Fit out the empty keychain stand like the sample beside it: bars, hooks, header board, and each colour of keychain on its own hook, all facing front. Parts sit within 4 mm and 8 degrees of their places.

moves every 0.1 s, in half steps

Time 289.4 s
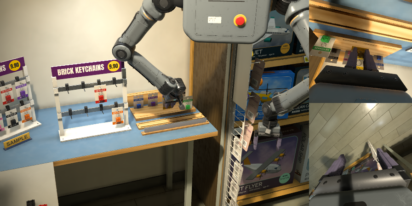C526 R632744623500600500401500516094e659626564 L516729712481580557405500468023e461630667

L437466417
L437466417e462472485
L436468415e465474483
L437468417
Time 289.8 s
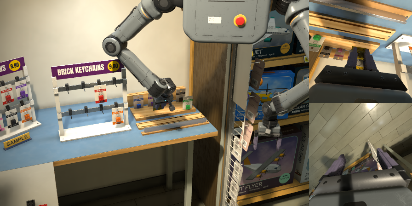C526 R632744623500600500401500516094e659626564 L502722694481580557405500468023e452623663

L435466416
L428468424e455462451
L419470433e449450443
L410470444
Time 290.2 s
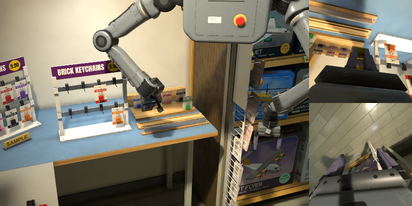C526 R632744623500600500401500516094e659626564 L487714677481580557405500468023e443615653

L404472456
L401474465
L401474465
L400474464
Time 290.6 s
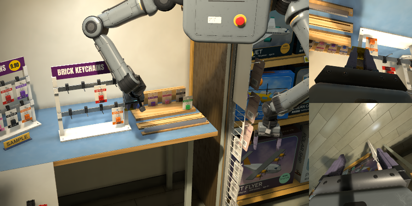C526 R632744623500600500401500516094e659626564 L468709669481580557405500468023e433599650

L399476467
L399476467
L399474467
L399474467
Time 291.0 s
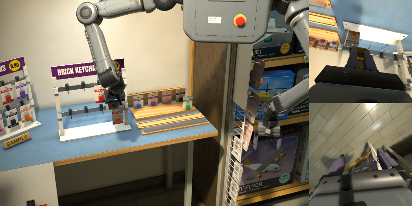C526 R632744623500600500401500516094e659626564 L443703660481580557405500468023e429585649

L401476468
L403478471
L410482481
L429488497
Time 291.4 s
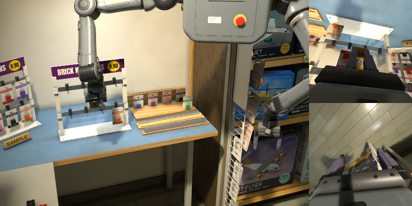C526 R632744623500600500401500516094e659626564 L421698654481580557405500468023e428578649

L451496508
L476500508
L492500503
hold
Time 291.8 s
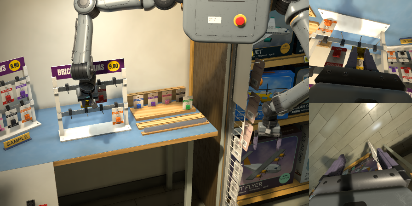C526 R632744623500600500401500516094e659626564 L415697655481580557405500468023e428577649

hold
L498500511
L496500522
L494500526
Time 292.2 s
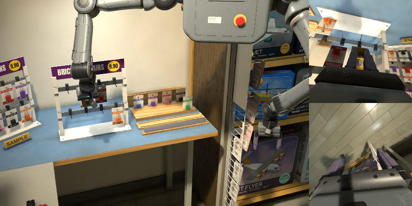C526 R632744623500600500401500516094e659626564 L414697658481580557405500468023e428576650

L492502523
L492504523
L493502525
L492504520
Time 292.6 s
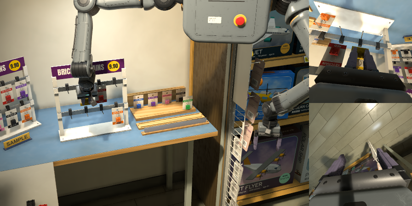C526 R632744623500600500401500516094e659626564 L412698663481580557405500468023e428574651

L495506516
hold
hold
L500500500
hold
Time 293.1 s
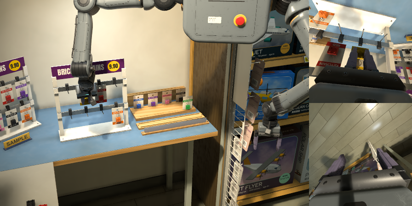C526 R632744623500600500401500516094e659626564 L412699666481580557405500468023e428574651

L500500500500500500518
hold
hold
hold
hold
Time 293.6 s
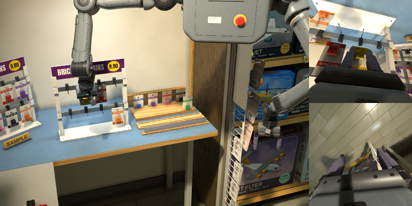C526 R632744623500600500401500516094e659626564 L412699666481580557405500468038e428574651

hold
hold
hold
L509496479
L523492456
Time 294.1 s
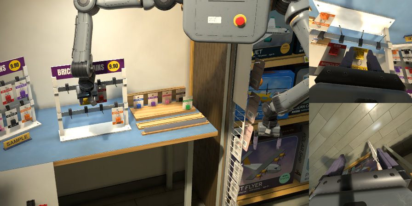C526 R632744623500600500401500516094e659626564 L413698662481580557405500468041e428574651

L555494453
L584500466
L600510495
L603518519
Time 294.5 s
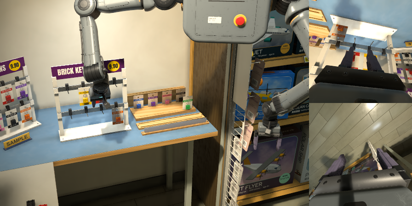C526 R632744623500600500401500516094e659626564 L429698657481580557405500468041e428578649

L603522534
L603524537
L603524537e513554508
L603522537
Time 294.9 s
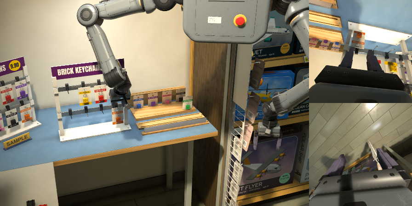C526 R632744623500600500401500516094e659626564 L455704666481580557405500468041e430588650

L601522538
L599524535
L602524535
L601524538
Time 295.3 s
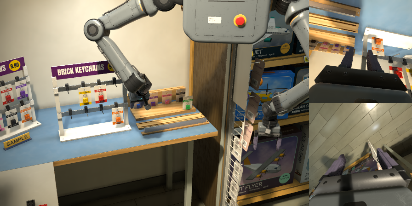C526 R632744623500600500401500516094e659626564 L474708673481580557405500468041e436604651

L599526542
L596528547
L589530554
L585534559
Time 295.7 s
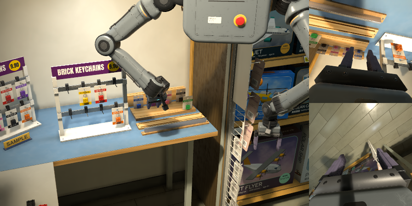C526 R632744623500600500401500516094e659626564 L498716685481580557405500468041e446620652

L582534562
L583534563
L581536565
L580536566
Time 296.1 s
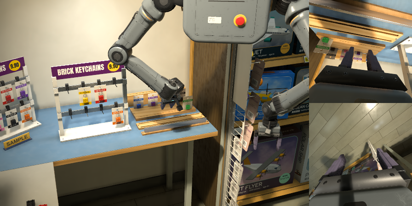C526 R632744623500600500401500516094e659626564 L516724699481580557405500468041e459632657

L580534566
L581536565
L581536565e570534521
L580534563e572530522
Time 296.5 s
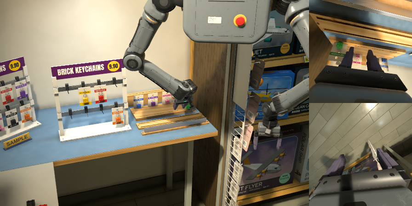C526 R632744623500600500401500516094e659626564 L534732714480579557405500468041e475641661

L578532564
L571532557
L556524543
L538516529
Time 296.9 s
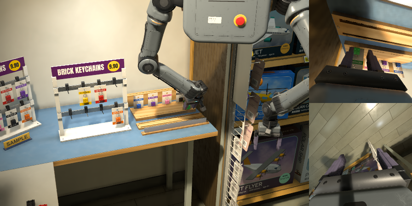C526 R632744623500600500401500516094e659626564 L548738725481580557405500468041e491646664

L518508514
hold
hold
hold
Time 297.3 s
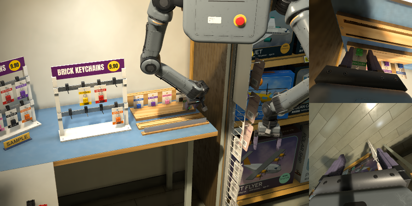C526 R632744623500600500401500516094e659626564 L549739726481580557405500468041e494647664

hold
L496512515
L492522530
L491522531
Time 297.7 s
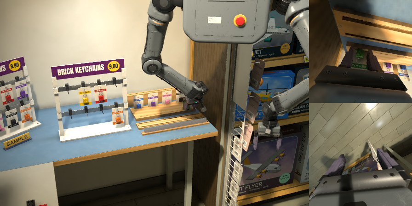C526 R632744623500600500401500516094e659626564 L548742730481580557405500468041e496647664

L492518523
L497510512
hold
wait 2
L497500500500500500477
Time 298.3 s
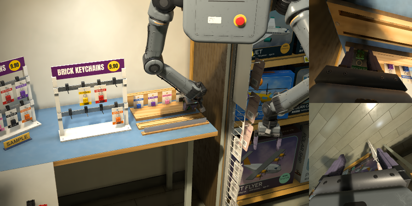C526 R632744623500600500401500516094e659626564 L547743733481580557405500468041e497647665

hold
L500500500
hold
hold
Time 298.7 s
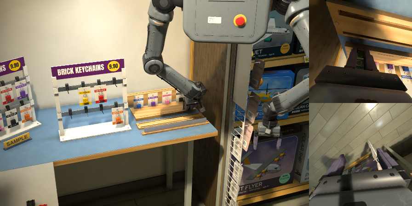C526 R632744623500600500401500516094e659626564 L547743733481580557405500468023e497647665

hold
hold
L500500500500500500494
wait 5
L500478500
L498458497e466490507
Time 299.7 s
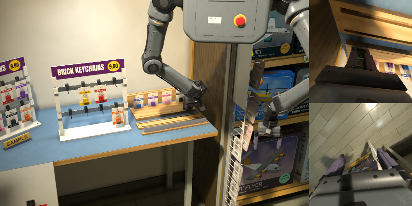C526 R632744623500600500401500516094e659626564 L547742733481580557405500468023e496647665

L479458481e448486503
L456468460
L438480439
L427490430
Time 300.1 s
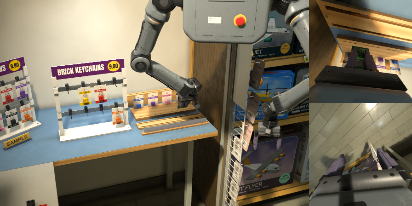C526 R632744623500600500401500516094e659626564 L537734723481580557405500468023e483644663

L421496424
L421496424e432472475
L423494425e438468478
L423494427e442468475
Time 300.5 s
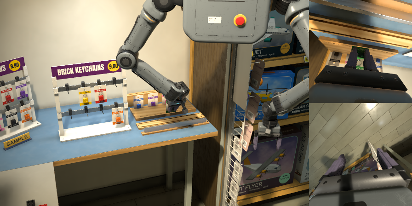C526 R632744623500600500401500516094e659626564 L522733708481580557405500468023e467637658

L423496425e446470470
L423494425e449468470
L422494426e453466472
L422494426e456466473
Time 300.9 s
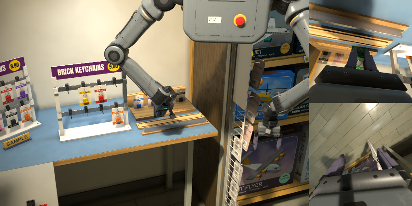C526 R632744623500600500401500516094e659626564 L502731689481580557405500468023e456630651

L420496427
L418496434
L411498441
L405500450
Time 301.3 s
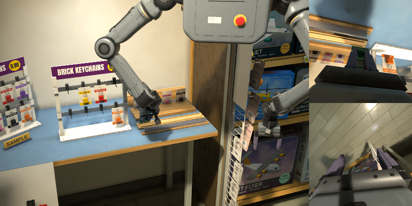C526 R632744623500600500401500516094e659626564 L483730675481580557405500468023e447622646

L401500458
L400502464e470458499
L397502466e474462502
L397502466e478466496
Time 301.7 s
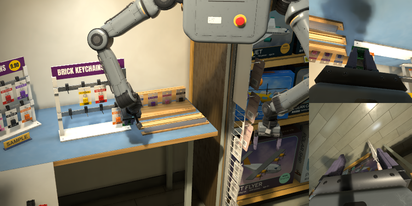C526 R632744623500600500401500516094e659626564 L461731667481580558405500468023e440612644

L398502465e483470493
L399502467e487476492
L398502465e491484491
L398502465
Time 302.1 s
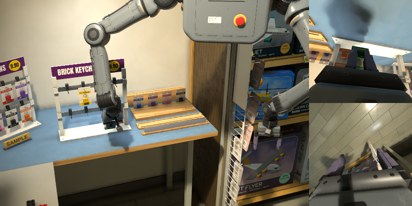C526 R632744623500600500401500516094e659626564 L438731659481580558405500468023e437607643

L398502465
L398502465
L398502465
L399504467
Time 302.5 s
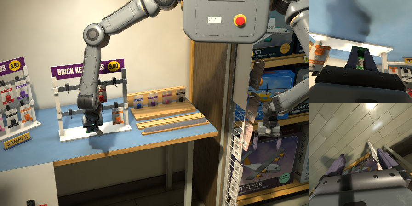C526 R632744623500600500401500516094e659626564 L415732652481580557405500468023e437607638

L401502473
L408500482
L429500497
L451500508
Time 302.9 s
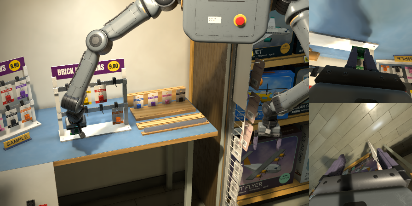C526 R632744623500600500401500516094e659626564 L398732649481580557405500468023e440612631

L476500508
L492500503
hold
hold
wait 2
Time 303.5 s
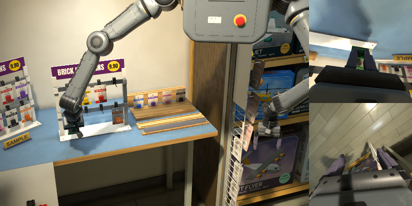C526 R632744623500600500401500516094e659626564 L396732650481580557405500468023e441613631

L495500511
L492500520
L492500526
L493502525
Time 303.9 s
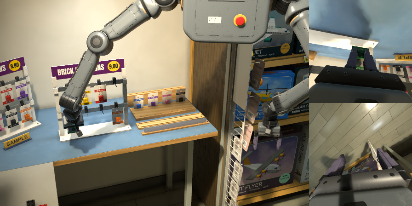C526 R632744623500600500401500516094e659626564 L394732653481580557405500468023e441613632

L493504525
L492504526
L492504520
L495506514
